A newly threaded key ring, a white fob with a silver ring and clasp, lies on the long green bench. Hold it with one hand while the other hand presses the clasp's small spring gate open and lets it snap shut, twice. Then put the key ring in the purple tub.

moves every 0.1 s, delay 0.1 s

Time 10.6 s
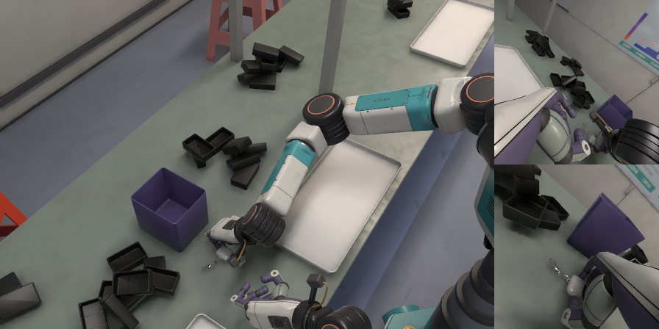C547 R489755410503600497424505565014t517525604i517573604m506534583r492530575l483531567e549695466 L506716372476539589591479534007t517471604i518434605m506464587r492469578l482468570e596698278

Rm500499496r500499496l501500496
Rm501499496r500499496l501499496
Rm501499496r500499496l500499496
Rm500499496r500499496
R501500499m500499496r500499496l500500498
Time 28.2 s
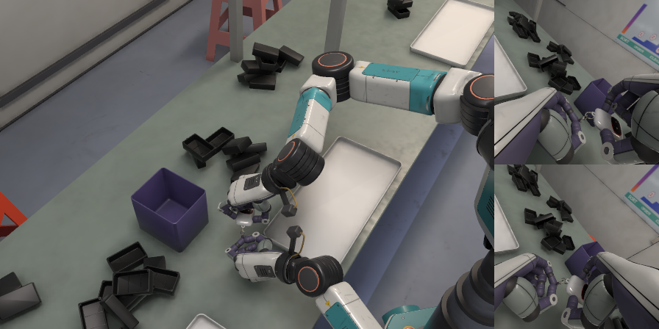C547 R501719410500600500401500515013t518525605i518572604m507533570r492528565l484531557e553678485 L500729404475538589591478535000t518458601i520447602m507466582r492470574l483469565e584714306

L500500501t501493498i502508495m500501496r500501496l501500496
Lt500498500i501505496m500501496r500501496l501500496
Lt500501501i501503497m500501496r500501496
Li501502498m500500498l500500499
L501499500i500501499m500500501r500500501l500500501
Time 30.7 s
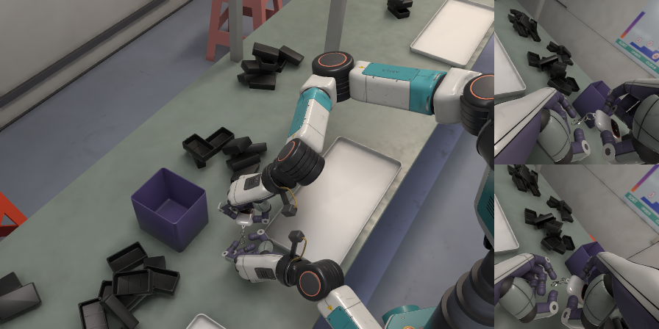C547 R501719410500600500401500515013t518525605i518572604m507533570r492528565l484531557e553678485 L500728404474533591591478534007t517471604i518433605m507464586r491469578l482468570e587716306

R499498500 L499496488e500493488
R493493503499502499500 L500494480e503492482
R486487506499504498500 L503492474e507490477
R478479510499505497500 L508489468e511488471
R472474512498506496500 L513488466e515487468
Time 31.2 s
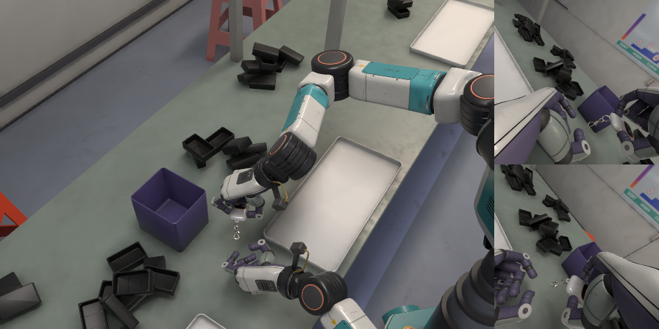C547 R495714413503600499402503520013t518525605i518572604m507533570r492528565l484531557e552676484 L501724392474533591591478534007t517471604i518433605m507464586r491469578l482468570e589711295

R468475514498508495500 L515488465e518486467
R466480515498509494500 L517487465e520484467
R463487517498511494500 L518487464e521482468
R460493518497512493500 L517487466e522481470
R458497519497512493500 L513489472e518483476
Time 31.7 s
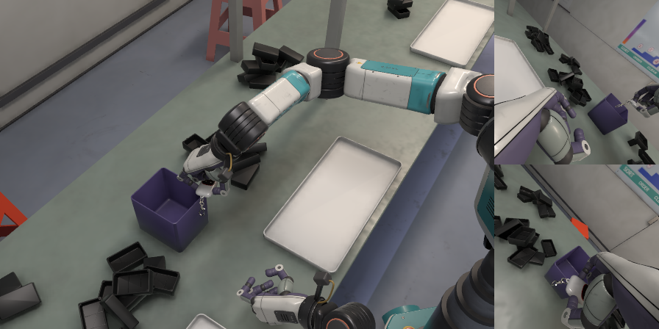C547 R476705421515599492409517537013t518525605i518572604m507533570r492528565l484531557e546670477 L510718373473533591591479535007t517471604i518433605m507464586r491469578l482468570e601703278

R458499519497512493500 L510492480
R462503517498512494500 L505496490
R469507514498510495500
R479509509499506497500 L500500500
R488508506500504499500
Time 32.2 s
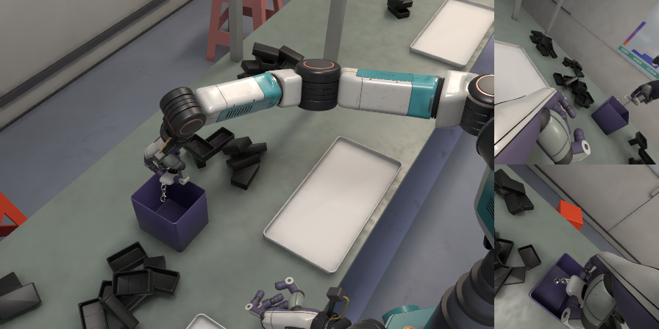C547 R458708429525596484420529552013t518525605i518572604m507533570r492528565l484531557e539667461 L513716368474533591591478534007t517471604i518433605m507464586r491469578l482468570e604699274

R495504503500502500500
R498501501
R500500500
hold
hold
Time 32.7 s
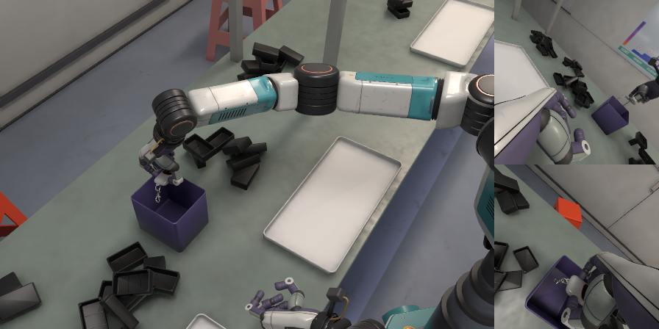C547 R456709429524596483421529554013t518525605i518572604m507533570r492528565l484531557e539667460 L513716368474533591591478534007t517471604i518433605m507464586r491469578l482468570e604699274

hold
R500506500t501508497i500492498
R500514500
R501523500
R500530500e503510502
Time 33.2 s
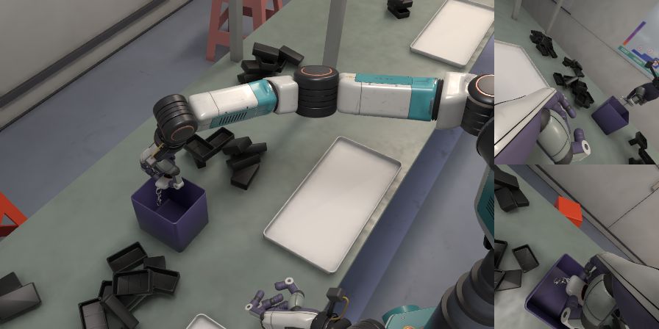C547 R456715429524596484421529554013t518525605i517572605m507533570r492528565l484531557e539670460 L513716368474533591591478534007t517471604i518433605m507464586r491469578l482468570e604699274

R500535500e503513500
R500537501
R501539500
R501538500
R500535499
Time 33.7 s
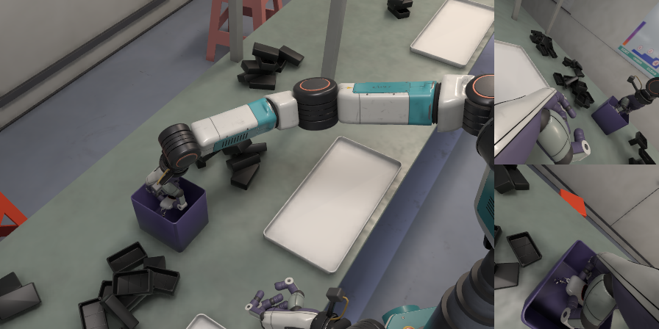C547 R456735430525596484421530554013t518525605i517572605m507533570r492528565l484531557e540678458 L513716368474533591591478534007t517471604i518433605m507464586r491469578l482468570e604699274

R500531499
R500525500
R500519500
R501514500
R501510500
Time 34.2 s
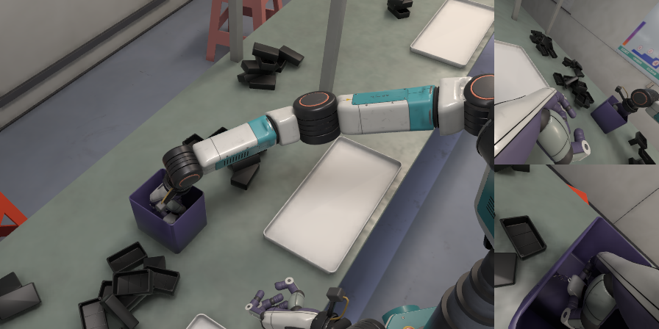C547 R456748429524596484421529554013t518525604i517572605m507533570r492528565l484531557e541684455 L513716368474533591591478534007t517471604i518433605m507464586r491469578l482468570e604699274

R500506501
hold
hold
R501500500
hold
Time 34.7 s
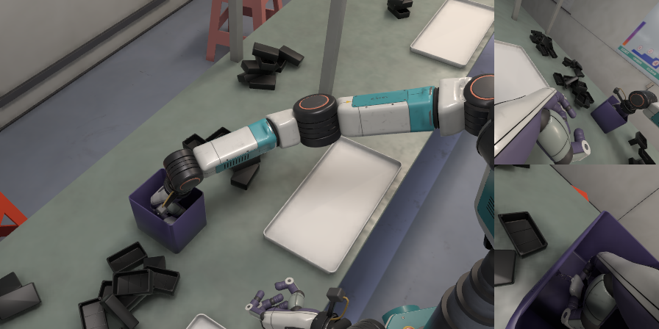C547 R456750430524596484421529554013t517524604i517572605m507533570r492528565l484531557e541685454 L513716368474533591591478534007t517471604i518433605m507464586r491469578l482468570e604699274

hold
Rt501506498i501494497
Rt500502499i500498499r500500499l500500501
Rt500499500i500501500r500500501l501500500
Rr499500500l501500500
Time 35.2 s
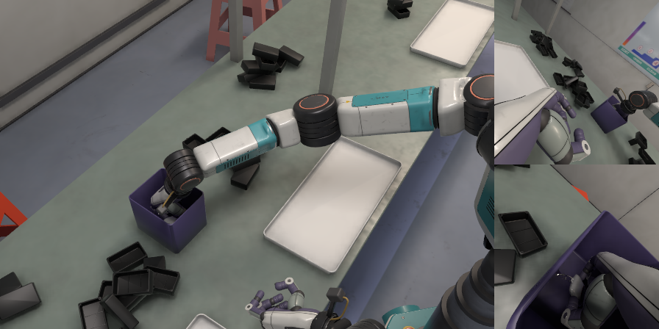C547 R456750430524596484421529554014t517524604i517573605m507533570r492528565l483531557e541685454 L513716368474533591591478534007t517471604i518433605m507464586r491469578l482468570e604699274

R500500500i500501500r500500499l501500500
Rt500499500i500501500r500500499l499500500
Rt500497501i500503500l500500501
Rt499496502i499504500l500500501
Rt499496502m500500502r500500501l500500502
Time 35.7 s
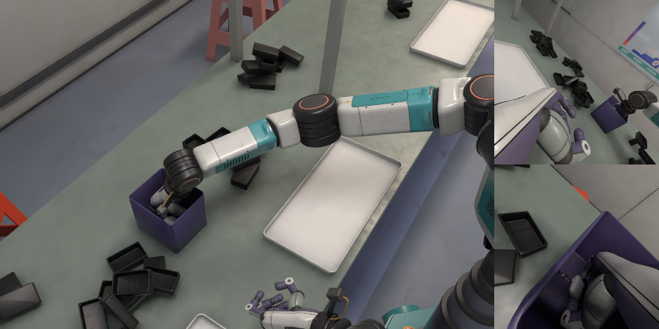C547 R456750430524596484421529554019t517521605i517576605m507533570r492528565l483531557e541685454 L513716368474533591591478534007t517471604i518433605m507464586r491469578l482468570e604699274

Ri500501500m500501508r500500503l500500506
Rt500499500m499501511r499502509l500499507
Rm499502511l500501506
Rm499503508r499501505l500501504
R500496500m500502506r500501503
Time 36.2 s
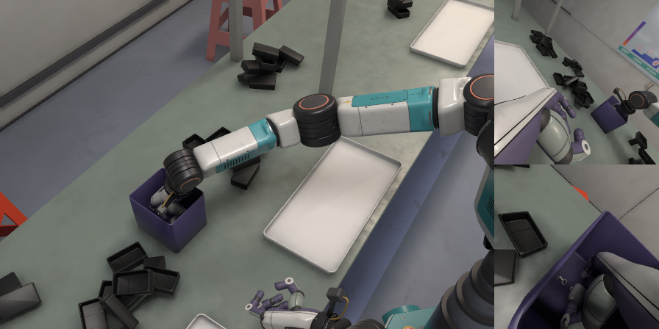C547 R456750430524596484421529554023t517518606i517578605m506535583r492530574l483531564e541685454 L513716368474533591591478534007t517471604i518433605m507464586r491469578l482468570e604699274

R500491500r500501503l500501502
R500483500m500501502r500501503l500501506
R501476500
R500466500l500501502e498483510
R500459500l500501501
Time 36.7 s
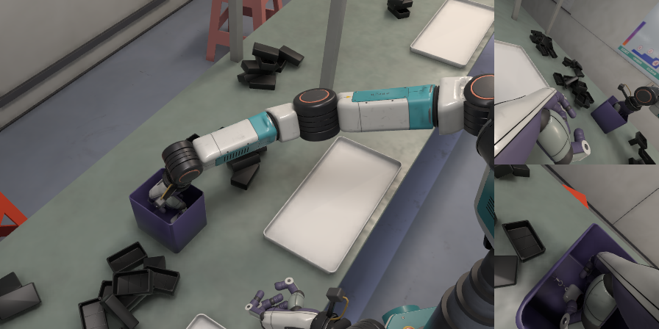C547 R456739430524596484421529554024t517518606i517578605m506536587r491531578l482532570e541680458 L513716368474533591591478534007t517471604i518433605m507464586r491469578l482468570e604699274

R501454500
R501452500
R500451500l500500501
R500453500
R501461501
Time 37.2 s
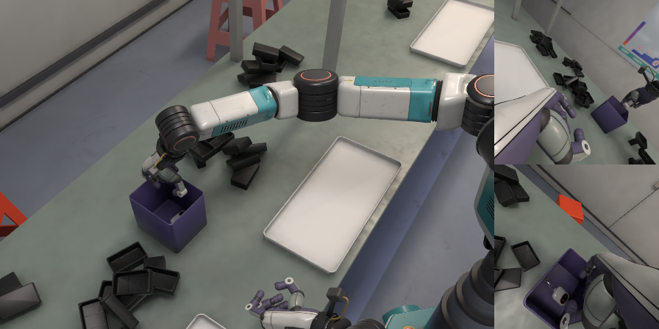C547 R456716429524596484421529554024t517518606i517578605m506536587r491531578l482533570e539671460 L513716368474533591591478534007t517471604i518433605m507464586r491469578l482468570e604699273

R501472500
R500485500
hold
hold
hold
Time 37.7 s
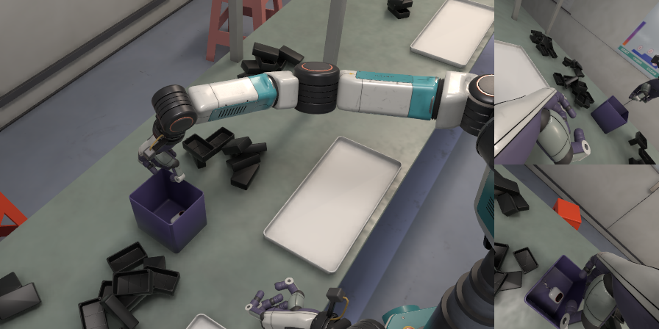C547 R456706430524596484421529554024t517518606i517578605m506536587r491531578l482532570e539666460 L513716368474533591591478534007t517471604i518433605m507464586r491469578l482468570e604699274

hold
hold
hold
hold
hold
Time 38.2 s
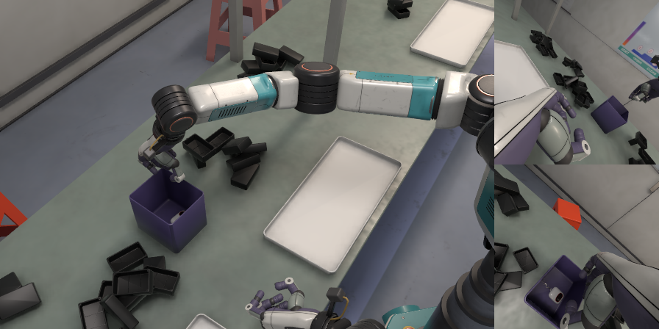C547 R456706430524596484421529554024t517518606i517578605m506536587r491531578l482532570e539666460 L513716368474533591591478534007t517471604i518433605m507464586r491469578l482468570e604699274

hold
hold
hold
hold
hold
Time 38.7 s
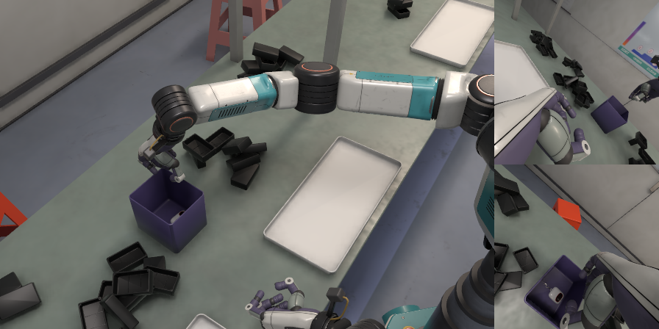C547 R456706430524596484421529554024t517518606i517578605m506536587r491531578l482532570e539666460 L513716368474533591591478534007t517471604i518433605m507464586r491469578l482468570e604699274

done
